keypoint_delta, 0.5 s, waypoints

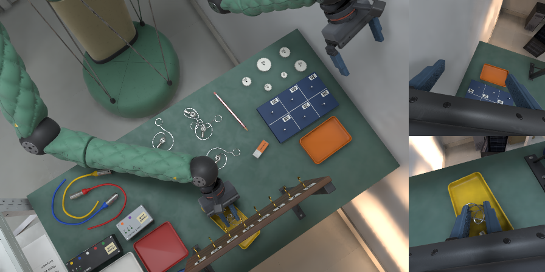R 90 1115 -60, 43 61 -67, -84 0 -54, 24. L 390 809 354, 58 66 -49, -71 11 -70, 110. Camera 1142, 1 98 18, 100 -1 0

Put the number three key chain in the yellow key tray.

R500506501508499505491500495 L500500500500500500500500500
